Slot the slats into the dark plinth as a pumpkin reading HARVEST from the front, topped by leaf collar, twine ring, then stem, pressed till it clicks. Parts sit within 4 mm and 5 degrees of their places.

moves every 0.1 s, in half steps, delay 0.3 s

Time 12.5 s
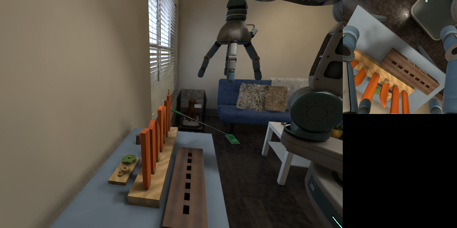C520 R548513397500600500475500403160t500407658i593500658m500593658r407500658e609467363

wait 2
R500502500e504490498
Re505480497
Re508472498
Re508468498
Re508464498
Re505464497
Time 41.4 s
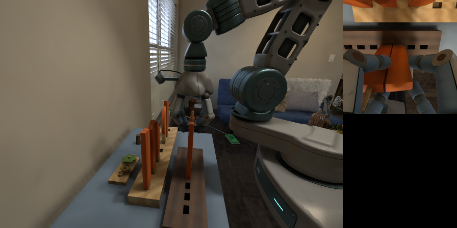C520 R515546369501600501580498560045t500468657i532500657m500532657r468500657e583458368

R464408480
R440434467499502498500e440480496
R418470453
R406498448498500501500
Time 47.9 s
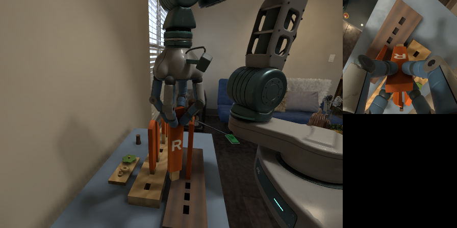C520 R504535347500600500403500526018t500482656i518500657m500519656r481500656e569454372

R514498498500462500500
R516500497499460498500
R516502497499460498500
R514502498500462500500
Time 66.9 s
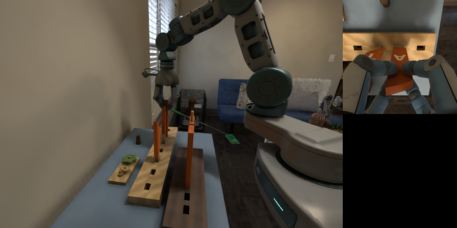C520 R495551432500600500580500560018t500482656i518500656m500519656r481500656e550459393

R514450498500470500500
R529464495499462498500
R542480491500460500500
R541494480500460500500e546490489
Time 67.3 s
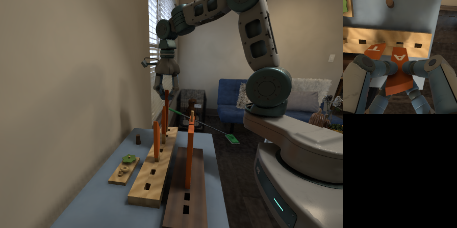C520 R496539432500600500571500570018t500482656i518500656m500519656r481500656e553458391

R530498466500460500500e540492485
R516498455499460498500e529494482
R503496447499460498500
R499496447499460498500
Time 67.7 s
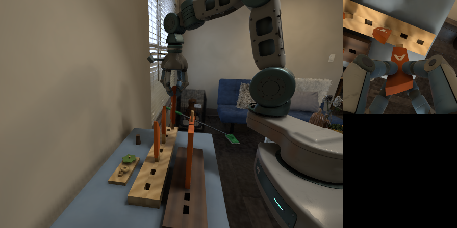C520 R504537428499600501548500588018t500482656i518500656m500519656r481500656e562455388

R499496447499460498500
R498496445500460500500
R496496446500460500500
R497496448497460499500
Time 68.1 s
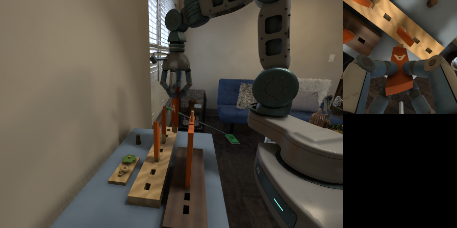C520 R504536417500600501520499598018t500482656i518500656m500519656r481500656e566454383

R497498448497460499500
R499498447500460500500
R499496447500460500500
R497496448500460500500
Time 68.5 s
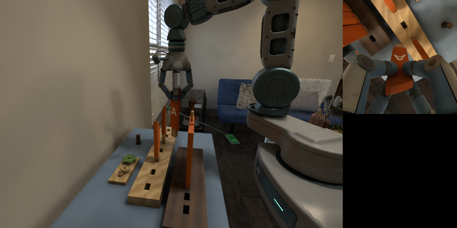C520 R503535406500600500490500600018t500482656i518500656m500519656r481500656e569454380

R497498448499460498500
R499496447499460498500
R499496447499460498500
R499496447500460500500
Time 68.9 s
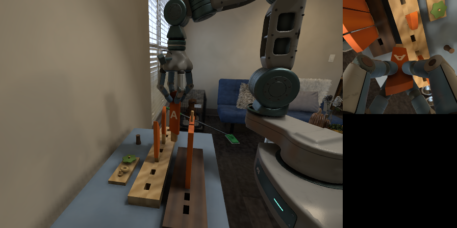C520 R503535394500600501462499592018t500482656i518500656m500519656r481500656e571453378

R497498448498460501500
R497496448498460501500
R497496448499460498500
R499496447499460498500
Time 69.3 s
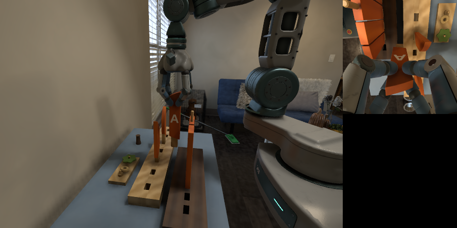C520 R503534383500600501436499577018t500482656i518500656m500519656r481500656e573453376

R499498447500460500500
R499498447500460500500
R497496448500460500500
R496496446500460500500
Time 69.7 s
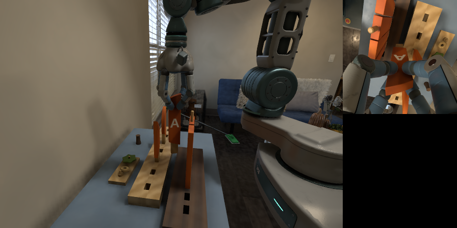C520 R502534372500600501417499555018t500482656i518500656m500519656r481500656e573453376

R499496447500460500500
R499496447497460499500t500520488r533500477
R497498448497460499500
R497498448500460500500
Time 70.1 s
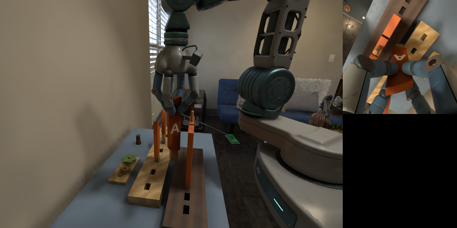C520 R502533361500600502404499528018t500482656i518500656m500519656r481500656e571453375

R499496447500460500500
R499496447500462500500
R497498448500460500500
R503498450500460500500
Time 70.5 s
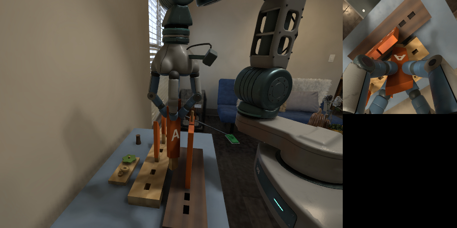C520 R501532350499600501400499499018t500482656i518500656m500519656r481500656e568453374

R515496453499460498500
R530498466499460498500
R541502483498460501500
R540514496498462501500
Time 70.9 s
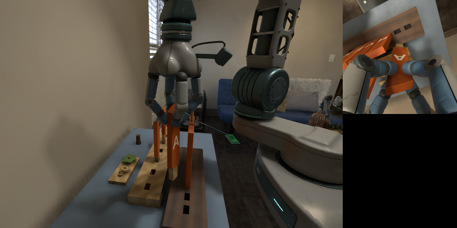C520 R502532339500600501405500470018t500482656i518500656m500519656r481500656e565453372

R533532504500464500500
R520544504499474498500
R509548505499488498500
R503538505
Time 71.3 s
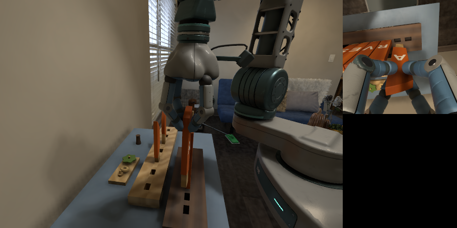C520 R511536337499600501418499442018t500482656i518500656m500519656r481500656e569454376

hold
hold
hold
hold
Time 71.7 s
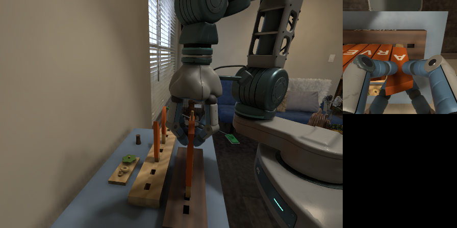C520 R511543338500600500420500440018t500482656i518500656m500519656r481500656e568454375

R500500500
R500502500501500502500
R501504502500500504500
R501506502
R501506502
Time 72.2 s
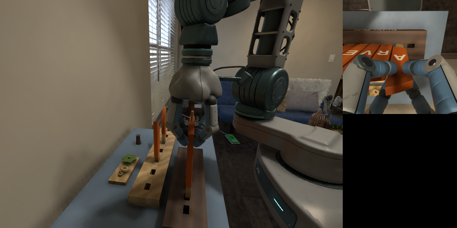C520 R511543338499600500420499440018t500482656i518500656m500519656r481500656e569454375

R500508500
R500510500
R500510500t500520489i467499477r533499476
R500510500
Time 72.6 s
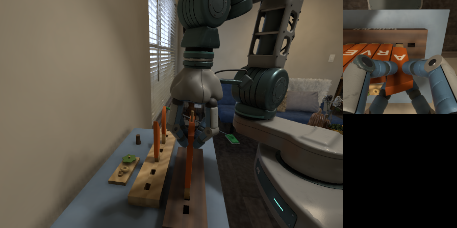C520 R511544338498600500420498440018t500482656i518500656m500519656r481500656e569454376

R500510500
R500510500
R500510500
R500510500
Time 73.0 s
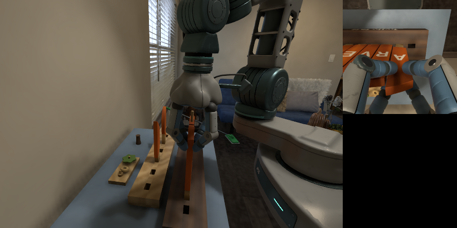C520 R511546338498600500420498440018t500482656i518500656m500519656r481500656e568454375

R500510500
R500510500
R500510500
R500510500t500515493i474499484m500474484r526499484
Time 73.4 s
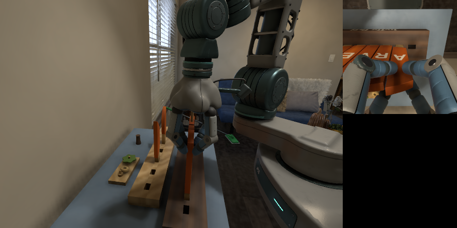C520 R511549338498600500420498440018t500482656i518500656m500519656r481500656e567454375

Rt500505498i491500496m500491496r509500496
R500502500t500499500i501500500m500501500r499500500
Rt500497500i503500500m500503500r497500500
Rt500495500i505500500m500505500r496500500
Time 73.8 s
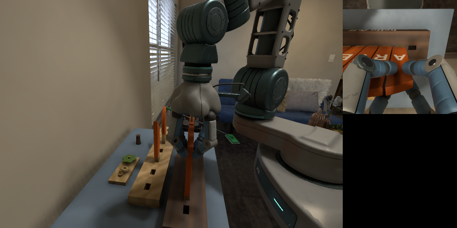C520 R511551338498600500420498440019t500481656i519500656m500519657r481500656e566453374

Rt500489500i511500500m500511500r490500500
Rt500488500i512500500m500512500r489500500
Rt500492500i508500500m500508500r492500500
R500498500t500498501i503500500m500502500r497500500
R500480500
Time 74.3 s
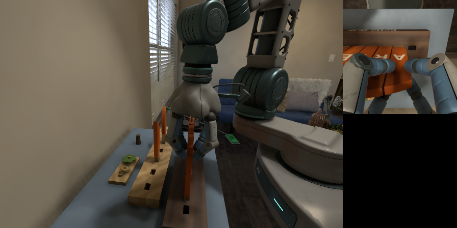C520 R511551338498600500420498440035t500473656i527500657m500527657r474500657e567453374

R501456502
R501426502
R498406505
R492406528
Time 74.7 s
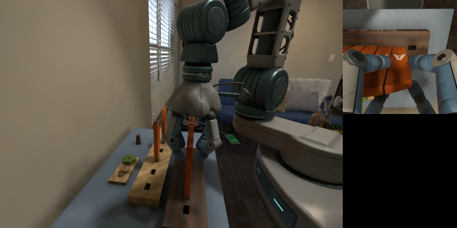C520 R511548338497600500420498440044t500468657i532500657m500532657r468500657e568454375

R485422556
R480460583
R475496601e513490496
R472518609
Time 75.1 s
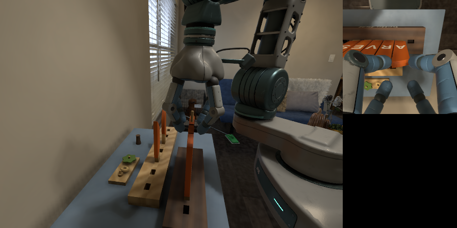C520 R510530342497600500420498440044t500468657i532500657m500531657r468500657e575455378

R475524610502500499500
R472526607
R472526607502500499500
R474524608
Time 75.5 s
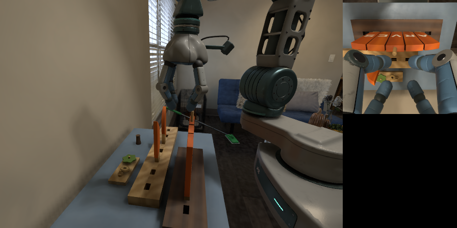C520 R506528363498600499420498440044t500468657i532500657m500531657r468500657e576453377

R474524608
R472524609
R472526609502500499500
R472526609
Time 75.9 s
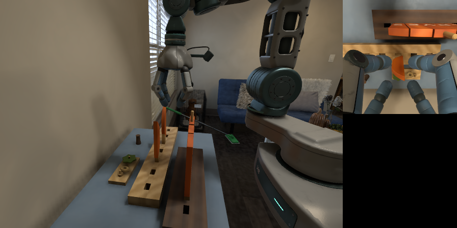C520 R500533385499600499420499440044t500468657i532500657m500531657r468500657e570453378

R473526602
R481528576
R490530545
R495522518
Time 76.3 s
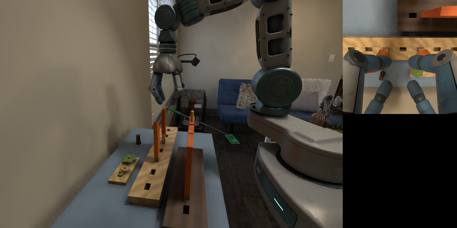C520 R495539408500600499420500440044t500468657i532500657m500531657r468500657e559456385

R498508505
hold
hold
R500516500
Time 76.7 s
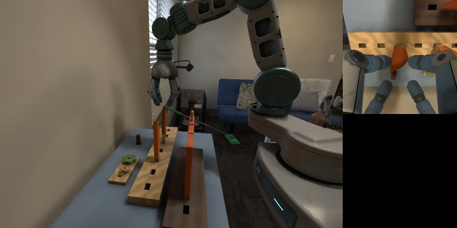C520 R493543416500600500420500440044t500468657i532500657m500531657r468500657e556457388

R500534500
R499558498
R499570498t500506500i495500500m500495500r505500500
R499562498t500512500i489500500m500489500r511500500
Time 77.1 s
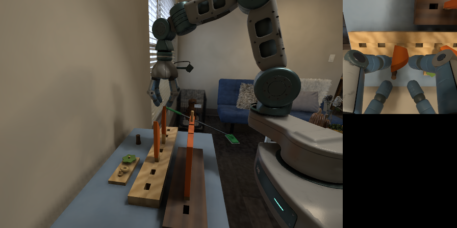C520 R493547416500600500420500440044t500468657i532500657m500531657r468500657e555458388

R500544500t500512500m500489500e487514511
R500522500t500510500i489500501m500489501r511500501
Ri496500500m500496500r504500500
Rt500505498i495500498m500494498r506500498
